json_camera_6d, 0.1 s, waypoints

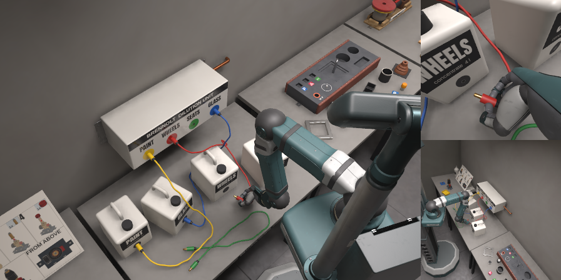R 119 255 1622, -74 48 47, 25 -44 86, 3, tips 18 34 106, 19 59 107, 7 45 63. Base. Camera 1469, 0 -61 -79
{"arm": {"position": [0.119, 0.255, 1.622], "rotation": [-0.623, -0.755, -0.203, 0.254, -0.441, 0.860], "gripper": 0.003, "thumb": [0.018, 0.034, 0.106], "index": [0.019, 0.059, 0.107], "middle": [0.007, 0.045, 0.063]}, "base": [0.000, 0.000, 0.000]}

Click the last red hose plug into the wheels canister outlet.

{"arm": {"position": [0.113, 0.254, 1.617], "rotation": [-0.546, -0.838, -0.004, 0.380, -0.251, 0.890], "gripper": 0.000, "thumb": [0.021, 0.055, 0.093], "index": [0.023, 0.038, 0.093], "middle": [0.006, 0.045, 0.064]}, "base": [0.000, 0.000, 0.000]}
